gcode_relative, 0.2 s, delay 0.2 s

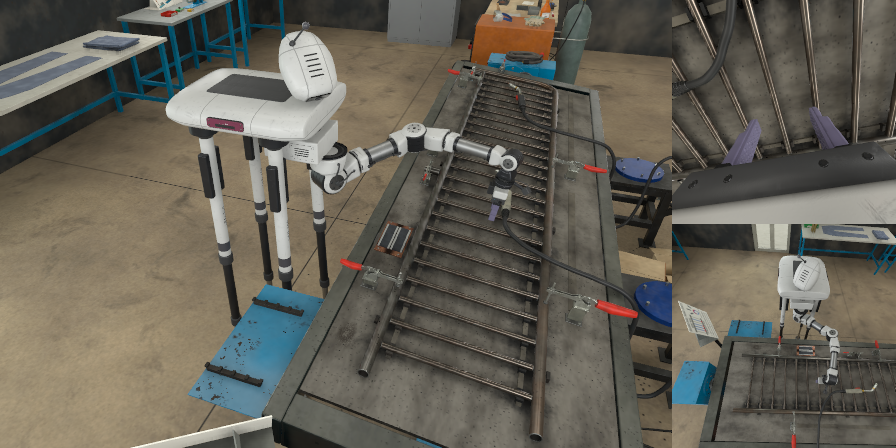R 819 190 180, -11 0 -99, 0 -100 0, 69. Base. Camera 822 -1481 1248, -29 76 -58, 94 35 -1

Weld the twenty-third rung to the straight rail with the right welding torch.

M100 (base) 1.9 9.4 0.0
